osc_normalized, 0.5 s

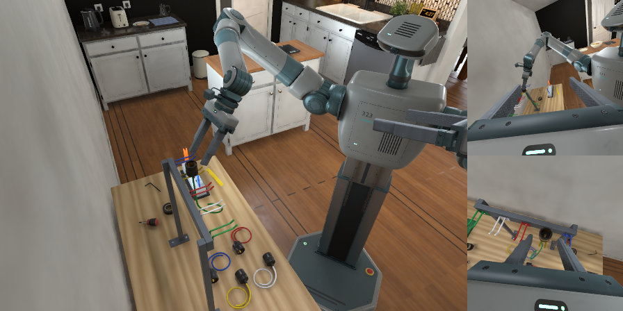R 546 -480 1354, 51 -27 -81, -46 -89 1, 66. L 478 20 1597, -36 -90 -26, -89 41 -20, 128. Camera 1119 -8 1948, -66 -40 -63, -50 87 -2

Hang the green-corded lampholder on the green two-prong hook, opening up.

[0.141, -0.079, -0.224, 0.002, 0.005, 0.000, 0.09, 0.003, 0.000, -0.001, 0.000, 0.000, 0.000, -1.00]
